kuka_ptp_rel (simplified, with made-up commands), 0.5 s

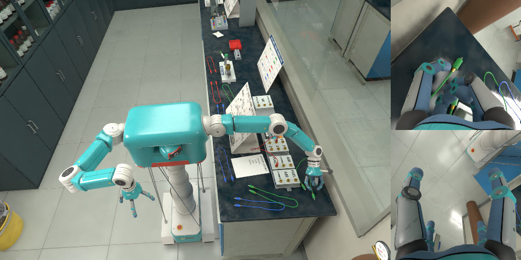R joints 90 43 -52 103 102 -110 -8, 401 -119 1186, 0 0 -100, 0 100 0, 126, tips 0 -73 123, 72 0 123, 0 72 123, -72 0 123. L joints 11 93 -86 50 42 52 -117, 258 804 890, 71 -4 -70, 70 -1 71, 0, tips 0 -16 97, 20 0 123, 0 16 72, -20 0 123. Torso joints 513. Base. Camera 942 216 2226, -67 -4 -74, 4 100 -8

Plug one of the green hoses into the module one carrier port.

R: PTP_REL {A1 0.06, A2 -0.13, A3 -0.06, A4 -0.16, A5 -0.04, A6 -0.02, A7 -0.02}
L: PTP_REL {A1 0.11, A2 -1.00, A3 -0.01, A4 -1.68, A5 -0.73, A6 0.85, A7 0.38}
